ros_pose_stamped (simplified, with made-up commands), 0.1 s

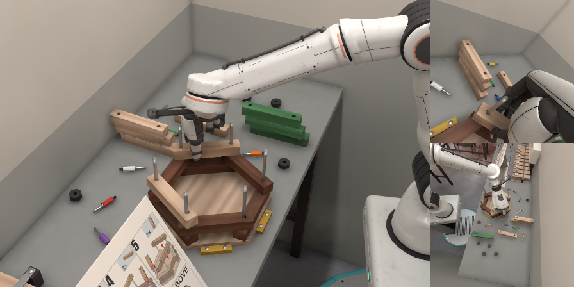R 620 -98 99, 0 -1 -100, 25 -97 1, 23, tips 21 44 176, 33 88 178, 8 89 178, -15 61 79, -31 60 72. Base. Camera 424 879 969, 11 -75 -65, -99 -15 0
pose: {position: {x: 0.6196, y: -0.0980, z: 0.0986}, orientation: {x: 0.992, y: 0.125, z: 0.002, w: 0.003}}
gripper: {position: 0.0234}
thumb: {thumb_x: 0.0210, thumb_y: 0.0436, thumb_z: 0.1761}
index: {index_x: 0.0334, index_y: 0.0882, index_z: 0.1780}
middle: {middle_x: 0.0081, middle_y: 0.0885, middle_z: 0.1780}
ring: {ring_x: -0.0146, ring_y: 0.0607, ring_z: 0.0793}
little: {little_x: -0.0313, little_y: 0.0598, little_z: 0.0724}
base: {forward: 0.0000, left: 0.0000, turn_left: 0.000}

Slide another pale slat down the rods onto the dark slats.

pose: {position: {x: 0.6196, y: -0.0975, z: 0.0978}, orientation: {x: 0.992, y: 0.125, z: 0.002, w: 0.003}}
gripper: {position: 0.0088}
thumb: {thumb_x: 0.0220, thumb_y: 0.0626, thumb_z: 0.1701}
index: {index_x: 0.0324, index_y: 0.0782, index_z: 0.1750}
middle: {middle_x: 0.0081, middle_y: 0.0785, middle_z: 0.1740}
ring: {ring_x: -0.0147, ring_y: 0.0616, ring_z: 0.0792}
little: {little_x: -0.0306, little_y: 0.0597, little_z: 0.0725}
base: {forward: -0.0001, left: 0.0001, turn_left: 0.000}
